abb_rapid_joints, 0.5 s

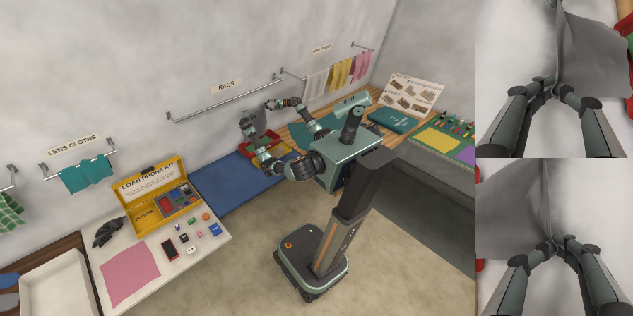R joints 50 -3 68 32 -58 -22, 814 -96 1103, 78 50 -37, 40 4 91, 0, tips 0 -5 147, 12 6 147, -12 6 148. L joints 44 -3 77 32 -59 -17, 791 97 1101, 80 -50 -33, -40 -3 -91, 0, tips 0 7 147, 12 -6 148, -12 -3 148. Torso joints 700. Base. Camera -455 886 2072, 63 -36 -69, -51 -86 -3
T_ROB_R: MoveAbsJ [50.0,-3.1,68.4,32.3,-58.1,-21.7], vmax, fine, tool0;
T_ROB_R: g_MoveTo 0.0;
T_ROB_R: Set_thumb [0.0,-5.0,146.6];
T_ROB_R: Set_index [11.5,5.5,147.5];
T_ROB_R: Set_middle [-11.5,6.0,148.1];
T_ROB_L: MoveAbsJ [44.4,-3.2,77.0,32.3,-59.0,-17.2], vmax, fine, tool0;
T_ROB_L: g_MoveTo 0.0;
T_ROB_L: Set_thumb [0.0,7.2,146.6];
T_ROB_L: Set_index [11.5,-5.8,147.9];
T_ROB_L: Set_middle [-11.5,-3.5,148.3];
Set_torso [700.4];
Set_base [0.0,0.0,0.0];

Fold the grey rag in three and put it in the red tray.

T_ROB_R: MoveAbsJ [48.9,-3.2,67.5,32.2,-57.0,-22.5], vmax, fine, tool0;
T_ROB_R: Set_thumb [0.0,8.9,139.5];
T_ROB_R: Set_index [11.5,-5.5,142.1];
T_ROB_R: Set_middle [-11.5,-6.2,142.3];
T_ROB_L: MoveAbsJ [43.4,-3.4,76.2,32.3,-58.6,-17.4], vmax, fine, tool0;
T_ROB_L: g_MoveTo 0.3;
T_ROB_L: Set_thumb [0.0,-6.9,140.0];
T_ROB_L: Set_index [11.5,5.5,143.2];
T_ROB_L: Set_middle [-11.5,8.6,142.5];
Set_base [0.0,0.1,0.0];
